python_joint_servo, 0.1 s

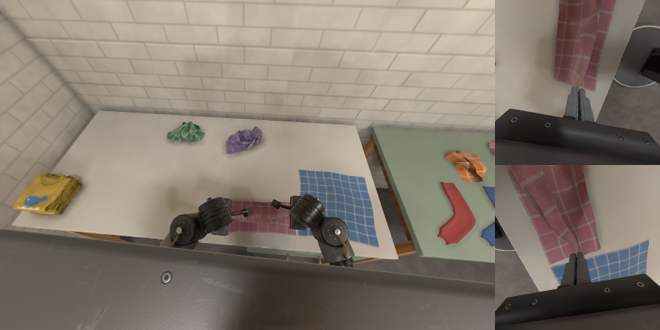R joints -7 6 -20 116 -31 -93 -39, 368 -146 878, 26 0 -96, 96 1 26, 2. L joints -8 7 -31 126 -29 -104 -30, 316 105 923, 27 0 -96, -96 -1 -27, 2. Torso joints 915. Base. Head 6 57. Camera 119 7 1598, 54 5 -84, 10 -99 0
right.servo_j([-0.123, 0.109, -0.348, 2.023, -0.540, -1.629, -0.679])
right.gripper.move(0.002)
left.servo_j([-0.147, 0.117, -0.546, 2.206, -0.504, -1.820, -0.526])
left.gripper.move(0.002)
torso.move(0.915)
base.move(0.000, 0.000, 0.000)
head.move(0.100, 0.999)

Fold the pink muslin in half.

right.servo_j([-0.093, 0.141, -0.382, 2.036, -0.543, -1.616, -0.634])
right.gripper.move(0.000)
left.servo_j([-0.108, 0.095, -0.522, 2.216, -0.491, -1.844, -0.572])
left.gripper.move(0.005)
base.move(0.000, 0.000, 0.001)
head.move(0.101, 0.999)
